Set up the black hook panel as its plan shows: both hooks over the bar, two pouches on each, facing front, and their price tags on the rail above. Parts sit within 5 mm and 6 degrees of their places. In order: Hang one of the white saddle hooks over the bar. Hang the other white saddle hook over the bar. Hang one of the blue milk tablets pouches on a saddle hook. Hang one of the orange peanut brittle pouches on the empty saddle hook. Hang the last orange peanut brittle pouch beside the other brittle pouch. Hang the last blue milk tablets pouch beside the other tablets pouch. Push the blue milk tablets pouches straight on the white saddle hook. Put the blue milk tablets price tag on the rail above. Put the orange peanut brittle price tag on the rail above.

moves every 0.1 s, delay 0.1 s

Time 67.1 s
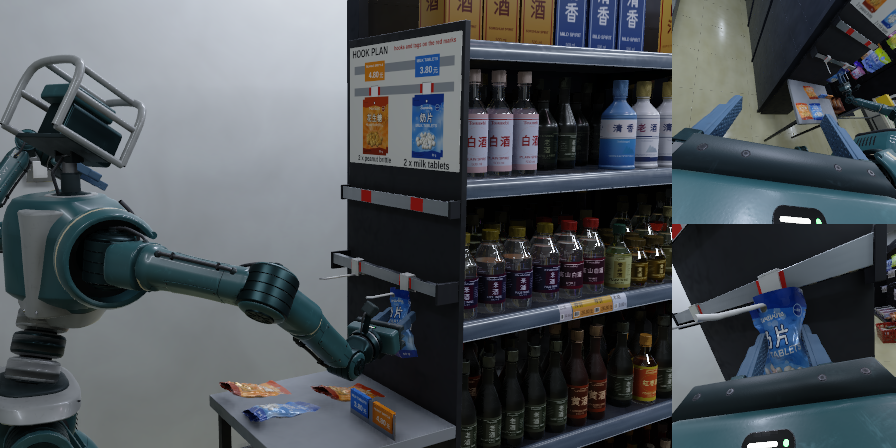C508 R534603626555478581583500444046e470568533 L343540726587549500517470406110e269571686

R504499502
R501500501500499500500
hold
hold
hold
R500500500500500500540
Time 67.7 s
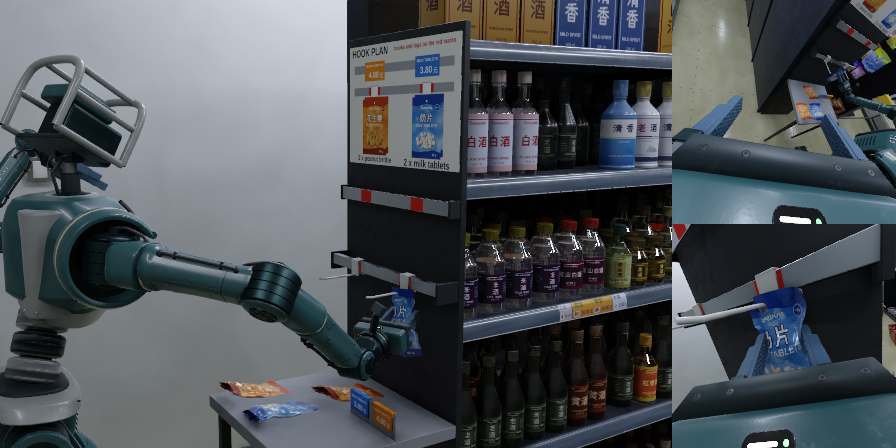C508 R535603627552478583585500447046e470568534 L343540726587549500517470406110e269571686

R500500500500500500540
R500500499500500500540
R499500499500500500540
R499500500500500500540
R500500500500500500537
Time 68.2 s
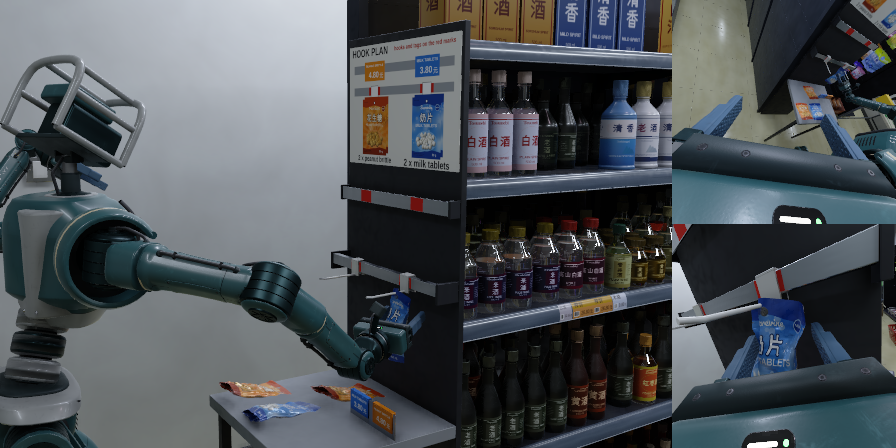C508 R535603626552478583585500447082e470568534 L343540726587549500517470406110e269571686

hold
hold
hold
hold
R500500501
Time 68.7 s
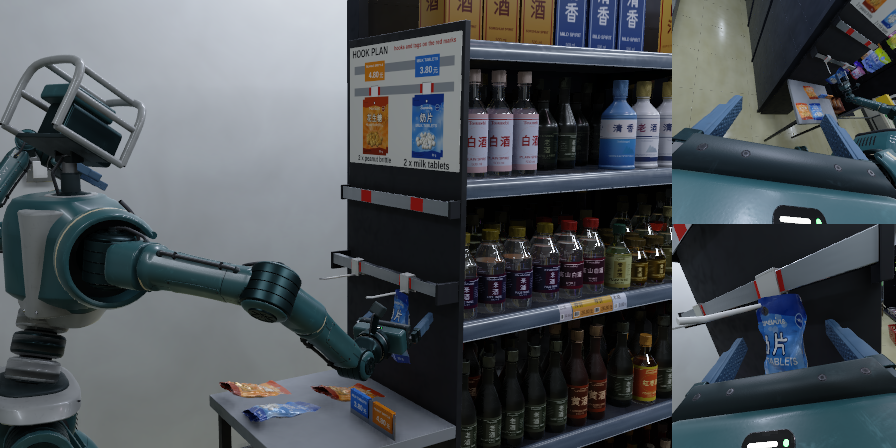C508 R535603626552478583585500447110e470568534 L343540726587549500517470406110e269571686

R498500502
R496500502
R495500502
R495500503
R496500503
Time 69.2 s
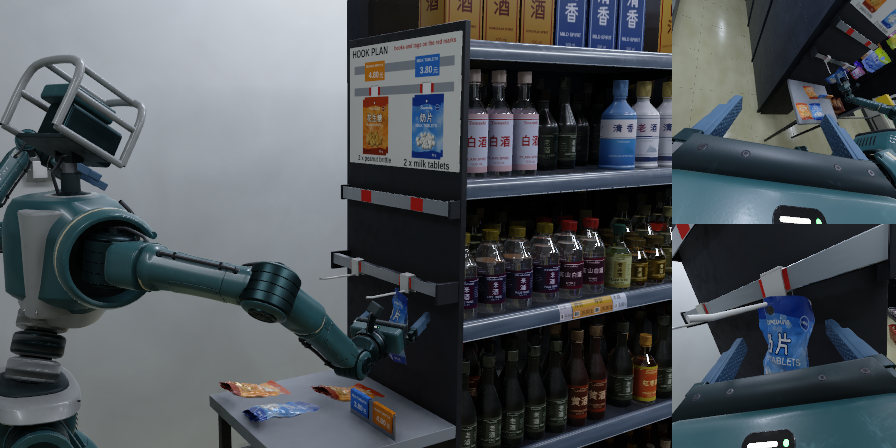C508 R533603628552478583585500447110e470568534 L343540726587549500517470406110e269571686

R496500503
hold
hold
hold
hold
